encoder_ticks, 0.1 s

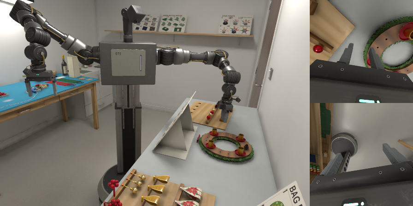R joints -13 129 5 133 -56 20 146, 344 -452 314, 0 0 -100, 0 -100 0, 110. L joints 79 92 -101 103 -69 -5 3, 302 620 102, 0 1 -100, 99 -13 0, 43. Torso joints 836. Base. Camera 1397 -43 645, -92 16 -35, 16 99 3
1903,3510,2109,3561,1410,2277,3704,110,2949,3097,904,3225,1264,1993,2079,43,836,0,0,2048

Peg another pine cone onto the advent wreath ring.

1904,3510,2109,3562,1409,2276,3704,110,2931,3188,889,3283,1291,1987,2063,43,836,0,0,2048
